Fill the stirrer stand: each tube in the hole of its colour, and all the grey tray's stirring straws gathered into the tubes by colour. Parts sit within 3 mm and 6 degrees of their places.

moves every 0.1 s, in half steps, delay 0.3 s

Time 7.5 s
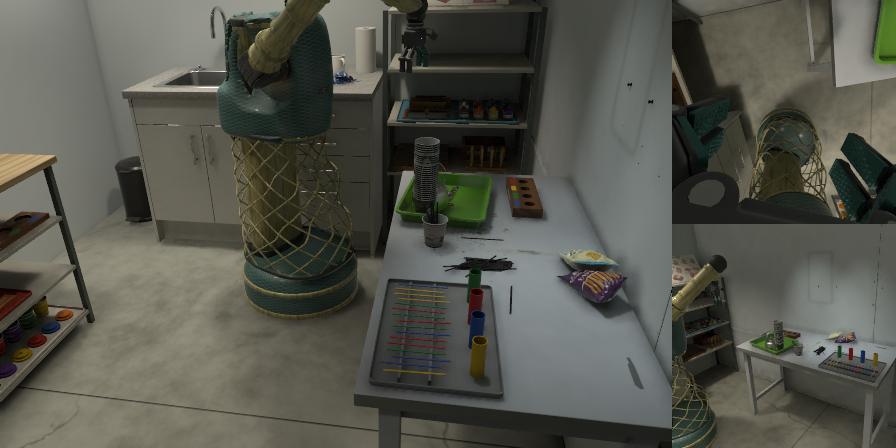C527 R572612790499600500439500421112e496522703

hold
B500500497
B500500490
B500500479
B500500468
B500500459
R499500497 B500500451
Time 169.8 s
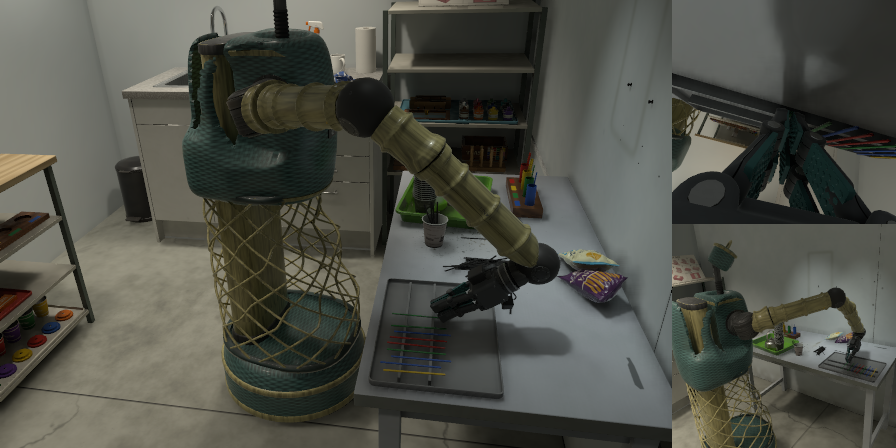C527 R553689503420557516480500402003e512575515

R517464531503492473500
R525460545504490472500
R533456564504490470500e460452494
R538456579504492470500e461456497
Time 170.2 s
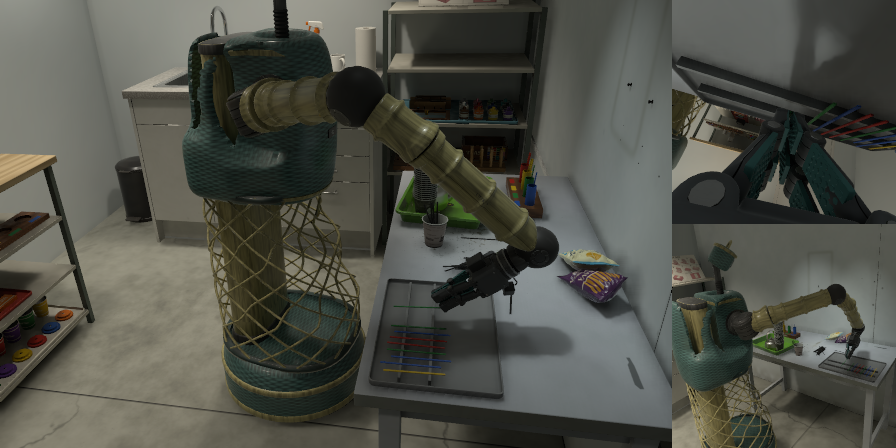C527 R554681505426565514484503401003e504565513

R542458585504492472500e473458503
R545460588503492473500e484462509
R548462593502494475500e493466513
R547464595502494477500e499470515
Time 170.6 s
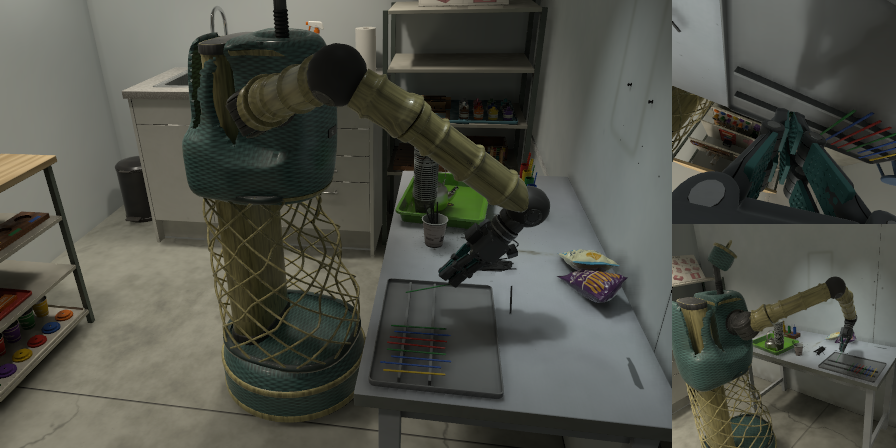C527 R561673517439578511491507401003e498557513

R547466595504494478500e505472517
R548468593504494478500e510474519
R549468596504494478500e516476520
R549470596503494480500e519478524
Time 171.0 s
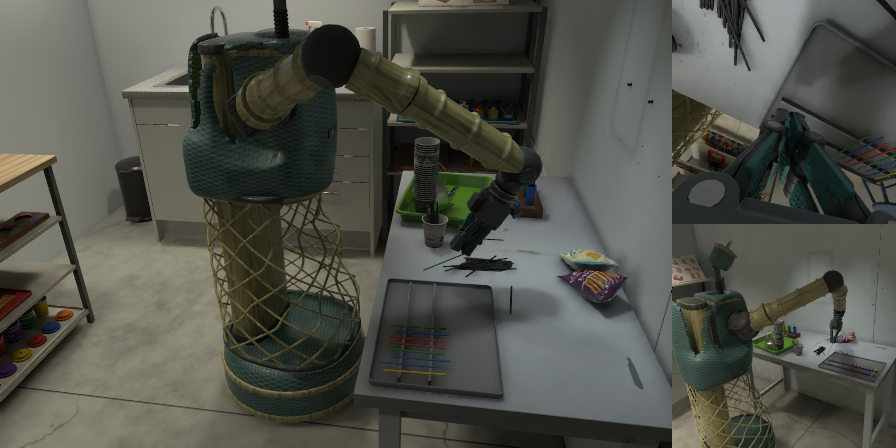C527 R571665537454588509499509400003e497549515

R551472596505496480500e524480528
R552472594505496480500e526480528
R552472594503494480500e530480530
R551474596503494480500e531482532
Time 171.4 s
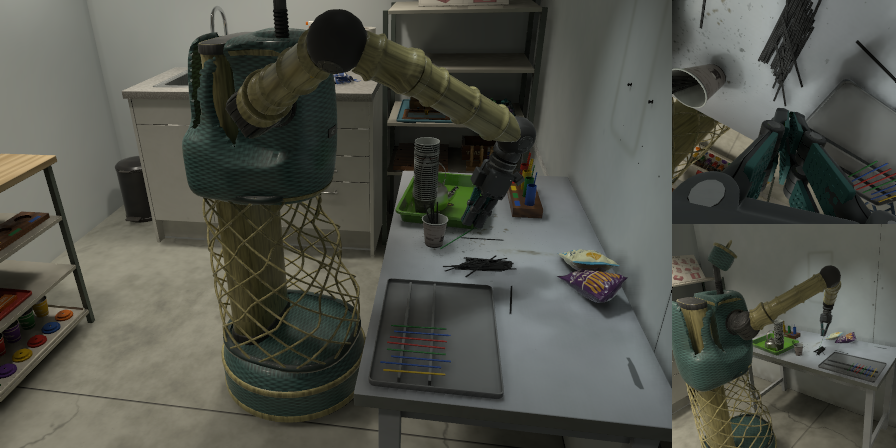C527 R582657560470595508506511401003e502542522

R553474597503494480500e534482537
R552474593503496480500e534482537
R552474593503496480500e534484537
R554476593503494480500
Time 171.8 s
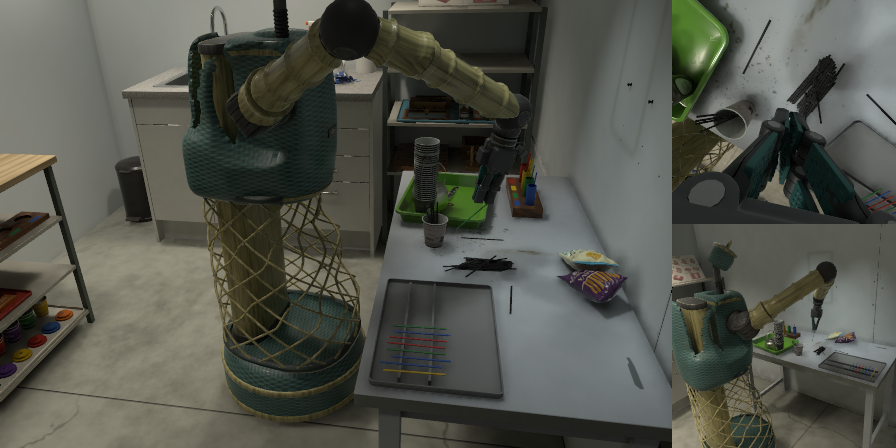C527 R592652577482598509512511401003e507539527

R556478594503494480500
R558476595504494478500e537486547
R559476593504494478500e535490544
R559478591504492478500e538488549
